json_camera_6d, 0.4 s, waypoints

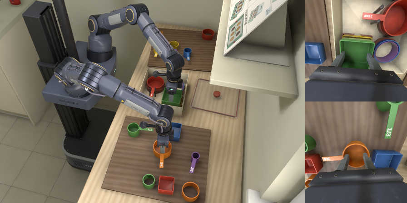R 46 202 1258, 0 65 76, 7 -76 65, 44. L 100 -30 1414, 0 65 76, 22 -74 63, 68. Base. Camera 1143, 0 -65 -76
{"right": {"position": [0.046, 0.202, 1.258], "rotation": [-0.998, -0.052, 0.044, 0.068, -0.758, 0.649], "gripper": 0.044}, "left": {"position": [0.100, -0.030, 1.414], "rotation": [-0.977, -0.164, 0.140, 0.215, -0.744, 0.633], "gripper": 0.068}, "base": [0.000, 0.000, 0.000]}

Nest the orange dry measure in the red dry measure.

{"right": {"position": [0.046, 0.208, 1.266], "rotation": [-0.998, -0.052, 0.043, 0.068, -0.759, 0.648], "gripper": 0.059}, "left": {"position": [0.100, -0.007, 1.442], "rotation": [-0.977, -0.163, 0.141, 0.215, -0.743, 0.633], "gripper": 0.072}, "base": [0.000, 0.000, 0.000]}
